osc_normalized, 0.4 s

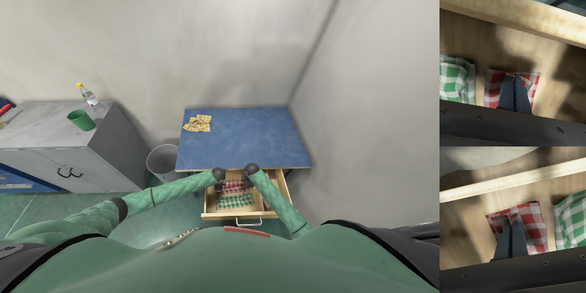R 505 -208 686, 2 0 -100, -100 0 -2, 2. L 484 -12 686, 2 0 -100, 100 0 2, 2. Base. Camera 131 -5 1655, 58 -3 -81, -5 -100 0

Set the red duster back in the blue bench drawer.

[-0.007, -0.002, -0.017, 0.008, 0.033, 0.000, 0.68, -0.006, 0.003, -0.017, -0.002, 0.017, 0.001, 0.69, 0.000, 0.000, 0.000]
